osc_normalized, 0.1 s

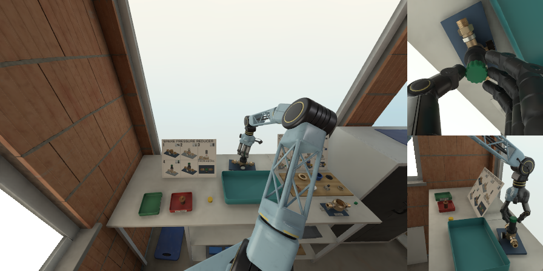R 676 -432 157, 0 0 -100, -53 85 0, 36, tips 0 -28 176, 30 25 178, 0 31 178, -30 26 178. Camera 23 171 858, 78 -30 -55, -36 -93 0

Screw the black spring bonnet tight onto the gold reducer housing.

[-0.001, -0.009, -0.006, 0.000, 0.000, -0.251, 0.76, 0.000, 0.025, -0.007, 0.000, -0.016, -0.001, 0.000, -0.015, -0.006, 0.000, -0.013, -0.001]
